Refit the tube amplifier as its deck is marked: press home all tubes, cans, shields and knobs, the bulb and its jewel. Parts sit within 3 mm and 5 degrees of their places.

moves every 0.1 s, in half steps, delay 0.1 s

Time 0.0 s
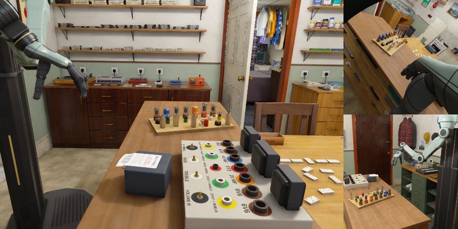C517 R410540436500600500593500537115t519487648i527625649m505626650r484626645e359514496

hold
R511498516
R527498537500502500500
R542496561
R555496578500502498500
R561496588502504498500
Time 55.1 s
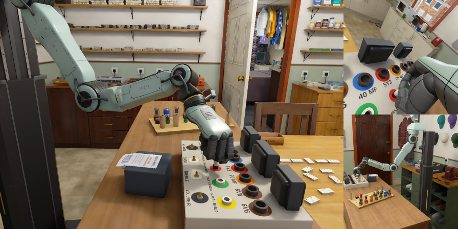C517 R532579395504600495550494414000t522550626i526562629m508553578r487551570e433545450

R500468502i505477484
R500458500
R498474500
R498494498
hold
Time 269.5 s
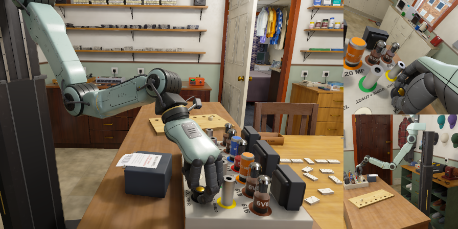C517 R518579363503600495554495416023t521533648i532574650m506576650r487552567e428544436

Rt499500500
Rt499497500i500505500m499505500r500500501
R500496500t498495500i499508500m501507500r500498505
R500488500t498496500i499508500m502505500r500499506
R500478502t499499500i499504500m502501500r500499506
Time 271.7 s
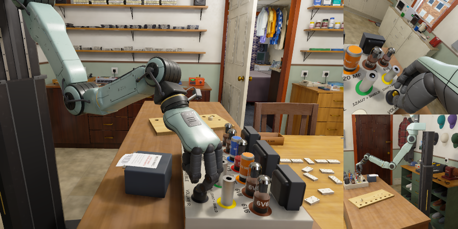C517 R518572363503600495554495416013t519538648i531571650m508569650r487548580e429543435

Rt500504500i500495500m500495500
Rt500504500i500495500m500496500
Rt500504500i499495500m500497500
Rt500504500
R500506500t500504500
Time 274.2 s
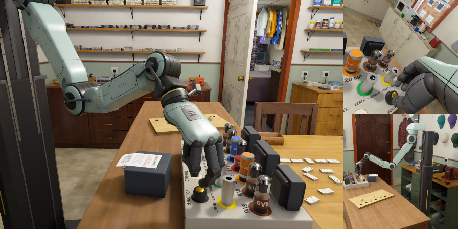C517 R518568365503600496555495416029t520532649i532581650m508580650r487549577e429543436

R519464591500474500500t500499500
R521476599500474500500
R521484603502474502500
R519490603502476502500
R521494603502476500500
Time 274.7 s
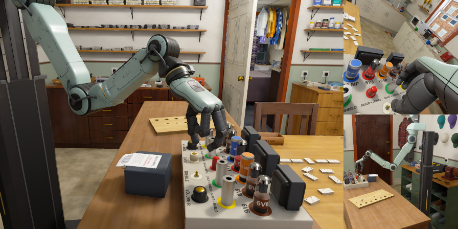C517 R523558390504600496572494431037t520528648i531584650m508584650r487548580e429546444

R521496603502476500500
R519498601502478500500
R519502601502478500500
R521502603500478500500
R521504603500478500500
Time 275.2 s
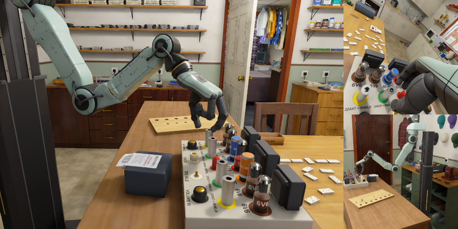C517 R529557419505600497585494448037t520528648i531584650m508584650r487548580e428548454

R521506603502478500500
R521506603502478500500
R521508601502478500500
R519510601502478500500
R519510601502478500500
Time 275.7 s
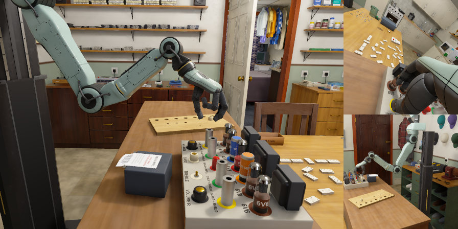C517 R534559448505600498594495467037t520528648i531584650m508584650r487548580e429549463

R521510601500478500500
R521510601500478500500
R519512603502478500500
R521514601502478500500
R521514599502478498500
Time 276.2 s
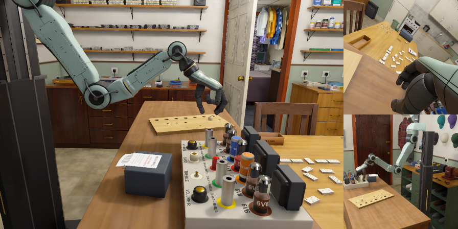C517 R540562476505600499599495488037t520528648i531584650m508584650r487548580e432548471

R519516601502478498500
R519518601502478500500
R521518599500478500500
R521518599500478498500
R521520599502476498500
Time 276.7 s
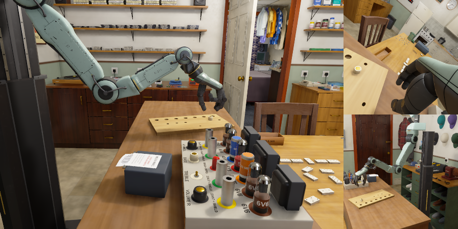C517 R546567505505600500599495509037t520528648i531584650m508584650r487548580e436544480

R519524599502476500500
R519526595502474500500
R519528589502474498500
R514530570502480498500
R510530546502488498500
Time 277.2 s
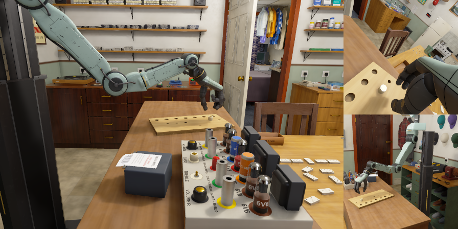C517 R551574532504600501594495533037t520528648i531584650m508584650r487548580e443537489

R505518522
R502504504
hold
R500500498500500500500
R502504498t500502500i500499500m500498500
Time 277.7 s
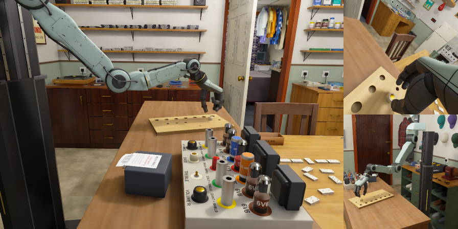C517 R553578538505600502593495538037t520528648i531584650m508584650r487548580e444536492

R502522498t500505500i500496500m500495500
R502542498m500495500
R500544500t500504500i500496500m500495500
R500534500t500504500i500496500m500495500
R500520500i500496500m500495500
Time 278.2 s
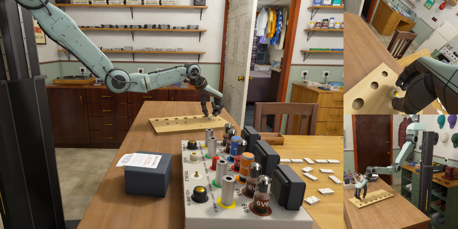C517 R553585538505600502593495538027t520533648i531580650m508579650r487548580e444536491

R500510500t500503500i500496500m500495500
Rt500503500i500496500m500495500
Rt499499500i500501500m500498500
Rt500504499i500499500m500498499
Rt500510497i499497499m500497498r500500497
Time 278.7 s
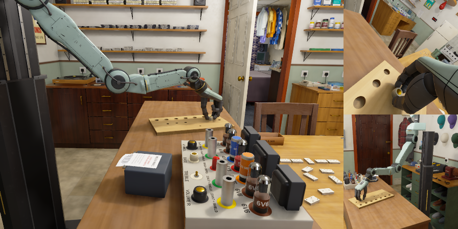C517 R553588538505600502593495538020t520535649i531575650m508573650r487548580e443536491

Rt500508498m500498498r500500496
Rt500508498m500497499
Ri500496499r500500497
Rt501508498m500496499r500500497
R500496498i500495499r500500497
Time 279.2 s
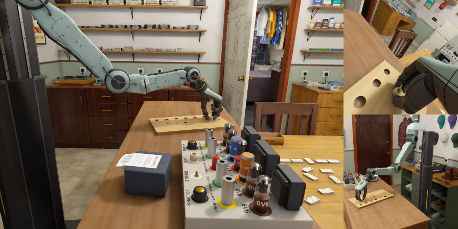C517 R553588538505600502593495538018t520537648i530575650m508573650r487548575e443536491

R498476488t501509498m499495498r500501497
R495456474500498500500r500501497
R488446446500494500500r500501497
R479448419500490500500t501511497i499494498m500495498r500501497
R477454403500490502500t501512497i498493498
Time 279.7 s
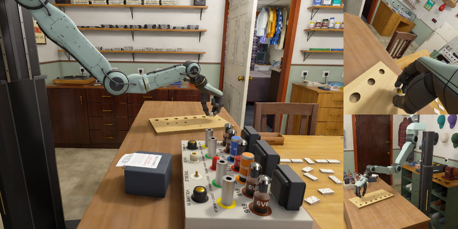C517 R552580532505600502592494539017t520538648i531575650m508572649r487550570e442538488

R477462401500490502500m500495498r500501498
R479466401500490502500t501513497r500502499
R477472399500490502500i499492498
R476472395500492502500
R476476393500492502500
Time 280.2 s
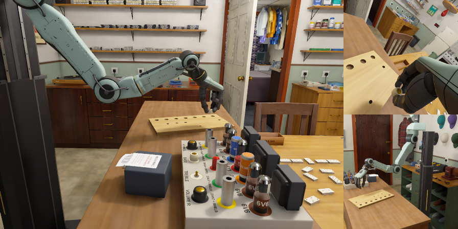C517 R545569505505600503588494548016t520538648i531575650m508571649r487552567e438543475

R476478391498490502500
R476480393498490502500
R476482393500492502500
R476484393500492502500
R476484393500492502500
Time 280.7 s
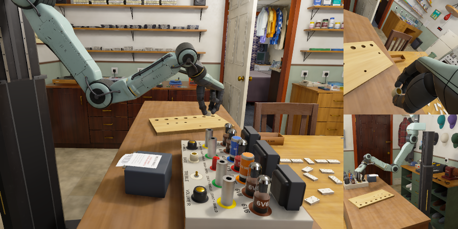C517 R539563476505600503583494555016t520538648i531575650m508571649r487552567e436545462

R478486393500492500500
R478488393498492500500
R476492393498492502500
R476494393500492502500
R476494393500492502500
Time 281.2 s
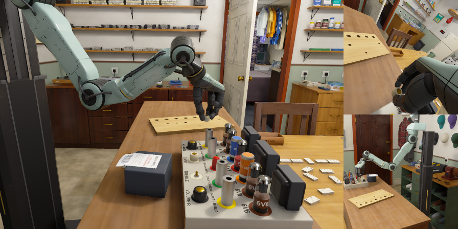C517 R532560446505600503579494562016t520538648i531575650m508571649r487552567e436542448

R474496393498492502500
R476498393498492500500
R476502395500490500500
R476506395500490500500
R476514395498492500500
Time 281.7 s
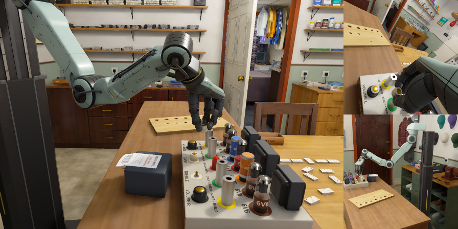C517 R525559416504600504573494568016t520538648i531575650m508571649r487552567e437536432

R477520397498492502500
R477532403500490502500
R481542413500490500500
R488548442498494500500
R493544472
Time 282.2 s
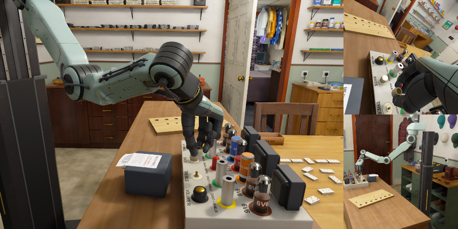C517 R519567389503600505566494574016t520538648i531575650m508571649r487552567e438526416

R498528492
R500508498
hold
hold
R502504504
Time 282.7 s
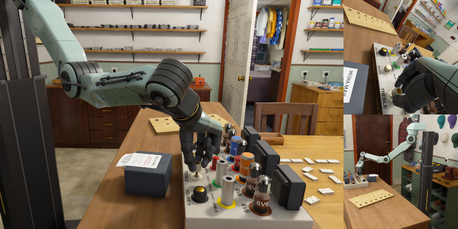C517 R518573385503600504566495575016t520538648i531575650m508571649r487552567e438525415

R504510506
R502516504t500512496i498492497m500496499
R500518500
R500518498
R502514500
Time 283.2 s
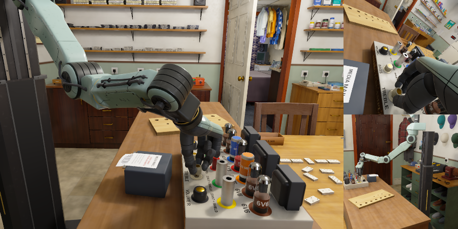C517 R519576385503600504566495575016t519538648i530575650m508572650r487552567e438525415

R500506500
R500504500
hold
hold
R500512500t502524492i498487496m500491496r500499501
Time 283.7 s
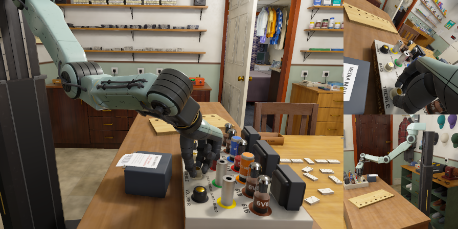C517 R519577385503600504566495575016t519538648i530575650m508571650r487552567e438525415

R500520500t504538483i497479492m499484492
R500530500500500500500t506544479i497476490m499481491
R500540500
R500536500i496477491m499482491r500500499
R500528504
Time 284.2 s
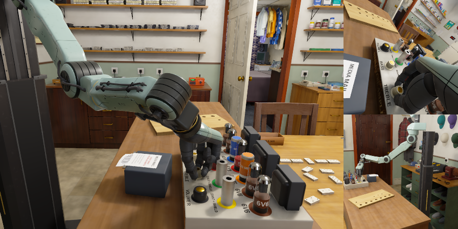C517 R519579385504600504566494575010t519541647i532575649m508567648r487551568e438525415

R500518506t506539481
R502508508
R502504506
R502500506
hold
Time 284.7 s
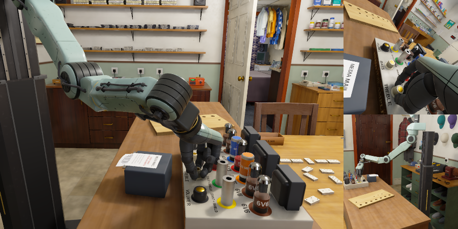C517 R518579384503600504566495575008t518543647i532576650m505563646r487551567e438525415

hold
R500500502
hold
hold
hold
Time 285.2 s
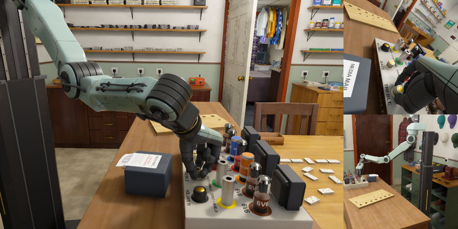C517 R518579384503600504566495575008t518543647i532576650m505563646r487551567e438525415

Rt504525490i497485495m501493496
Rt501504499i499497500m500499500
Rt500499500i500501500m500501500
hold
Rt500500499i500500499m500501499
Ri500501500
Rt500497500i500504500m499504500
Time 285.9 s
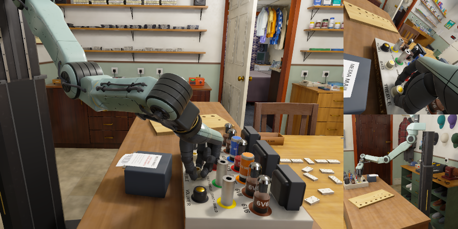C517 R519579384503600504566495575012t518540647i532578650m505565647r487551567e438525415

Rt500494501i499505500m500512502r500498505
Rt501492502i499503500m501515503r500499506
Rt502492502i499500500m504512503r500499508
Rt502493502i500498500m503504501r500499507
Ri500497500r500499505
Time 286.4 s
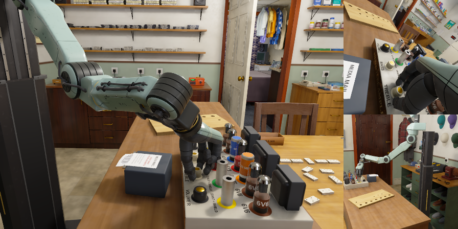C517 R519579385503600504566495575028t519534648i531582650m507580650r487549575e438525415

Rm501499500r500499503
Rt501496501i500498500
R500502500r500500501
R500502502t501497501
R500496502
R500486502t500499501
R500474502t500502500
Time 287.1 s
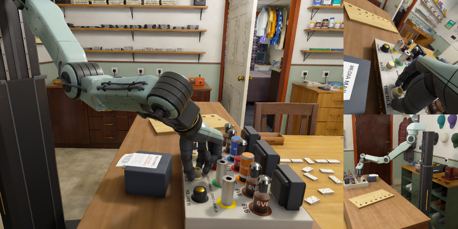C517 R519579385503600504566495575030t520530649i531579650m508579650r487548580e438525415

R498470502t499503499
R498474502t499503499
R500486502
hold
R500500500
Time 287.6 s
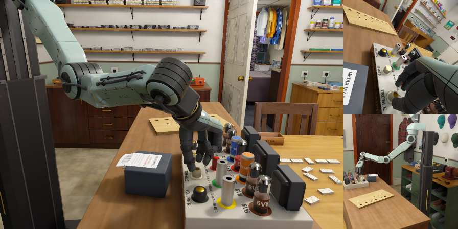C517 R518572386504600504566495575028t519532649i531579650m508579650r487548580e438525415

hold
hold
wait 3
R502478494500502500500t500498500i500503500m500503500
R506454486500504500500t500494500i500507500m500506500
R511434474500510500500t500491500i500509500m500509500
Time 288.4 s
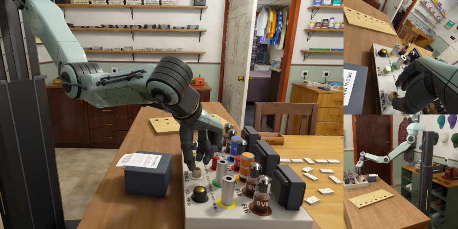C517 R519571385503600504566495575028t519532649i531580650m508580650r487548580e438525415

R517424461500516500500t500489500i500510500m500510500
R522422451500518500500i500508500m500508500
R524426445500520500500
R526428441500520500500
R528430437500522500500
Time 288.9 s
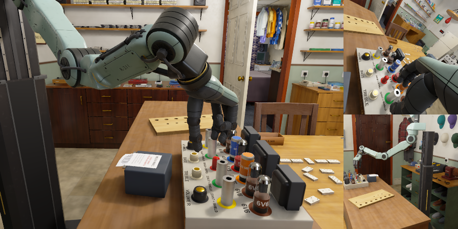C517 R524551374504600504576495564054t519520649i531593650m508593650r487548580e442514407

R530436435500524500500
R528448435498524500500
R522476447498520498500
R515504465498514498500
R507512484498508500500
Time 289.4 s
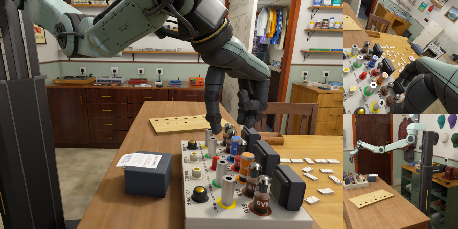C517 R531536357504600503588495547054t519520649i531593650m508593650r487548580e446495398

R504504494
hold
hold
R501500516500504498500t500504500i500498500m500498500
R501504534500510498500t500507500i500495500m500495500
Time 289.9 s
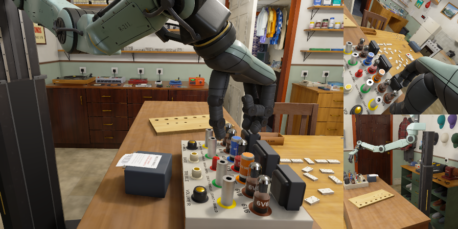C517 R532537355504600502590495544054t519520649i531593650m508593650r487548580e447493398

R502524552500512500500i500495500
R502544562500514500500t500505500i500494500m500495500
R500560564500514502500t500504500i500494500m500495500
R502566560502514502500t500504500i500494500m500495500
R502568550502512500500t500504500i500494500m500495500
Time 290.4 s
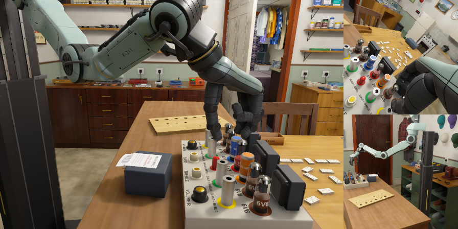C517 R532546368505600501594495533039t519528649i531585650m508586650r487548580e443515409

R499566540500510500500t500504500i500494500m500495500
R499556524500508500500t500505500i500494500m500495500
R500542514t500505500i500494500m500495500
R500522504t500505500i500494500m500495500
R500506500t500505500i500494500m500495500
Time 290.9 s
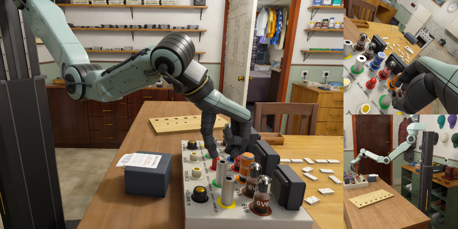C517 R533562378505600502597495525024t520534649i531576650m508578650r487548580e439527419

Rt500505500i500494500m500495500
Rt500505500i500494500m500495500
Rt500505500i500494500m500495500
Rt500505500i500493500m500495500
R500500500t500505500m500495500
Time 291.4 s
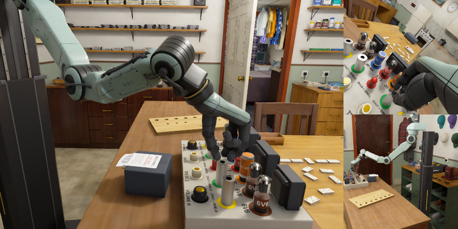C517 R533563378505600502597495525008t520542649i531567651m508570650r487548580e438527419

R500504500t500505500m500495500
R498508500t500506500m500495500
R498518500t500504499i499498499m500499499
R498526502t500507498i499497499m500497499r500500498
R498536502t500507497i499497498m500497498r500500497
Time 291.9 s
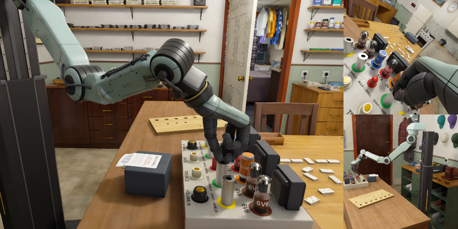C517 R532564378505600502597495525000t520549649i531562650m508563650r487548580e438528419

R500544502t501510497i499495498m499495499r500500496
R500548502m499496498r500500496
R502546502r500500497
R502532502r500500497
R504512500t501509497r500501497
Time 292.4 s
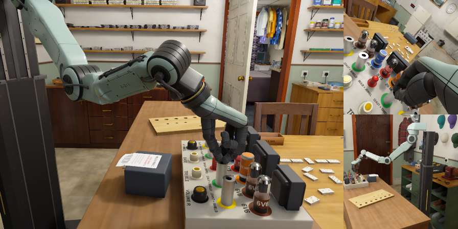C517 R532564378507600501597493525000t520550648i531562650m508561649r487549574e438528419

R504506500
R504506502500500500500r500501497
R502506502r500501497
hold
Rr500501498
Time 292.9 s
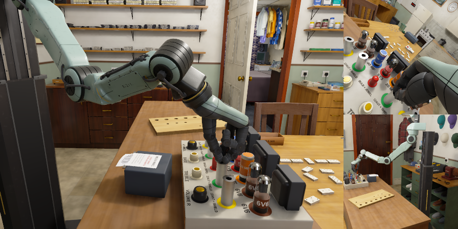C517 R532564378505600501597495525000t519550648i531561650m508561649r487550570e438528419

R504498500t501505498i499500499m500501500r500500501
R502490500t500493500i500510501m501511501r500499506
R502488500t500481500i500519500m501520501r500497508
Rt500478501i501519501m500519501r500498508
Ri500513499r500499506
